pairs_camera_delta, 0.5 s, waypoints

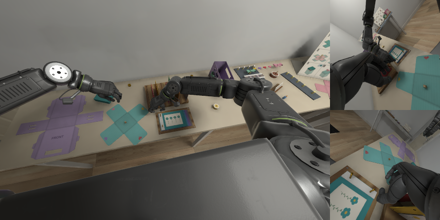R -44 9 638, 1 55 83, -98 17 -10, 17, tips 14 19 91, 14 60 92, 5 37 62, -8 34 55, -18 33 50. L -228 -47 506, 11 38 92, -99 10 8, 11, tips 12 -27 104, 20 -52 105, 5 -51 105, -8 -34 55, -18 -33 50. Base. Head -12 60. Camera 1420, 0 -50 -87

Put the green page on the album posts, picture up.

R: position x=-4 y=-4 z=+0 rotation rx=+0.6 ry=+0.0 rz=+0.3 grip=+5 thumb thumb_x=+0 thumb_y=-6 thumb_z=+7 index index_x=-1 index_y=+8 index_z=+7 middle middle_x=+0 middle_y=+1 middle_z=+11 ring ring_x=+0 ring_y=-1 ring_z=+6 little little_x=+1 little_y=+0 little_z=+2 | L: position x=+0 y=+0 z=+0 grip=+1 thumb thumb_x=+0 thumb_y=+0 thumb_z=+0 index index_x=+0 index_y=+0 index_z=+0 middle middle_x=+0 middle_y=+0 middle_z=+0 ring ring_x=+0 ring_y=+0 ring_z=+0 little little_x=+1 little_y=+0 little_z=-1 | head pan=-0.1 tilt=+0.0
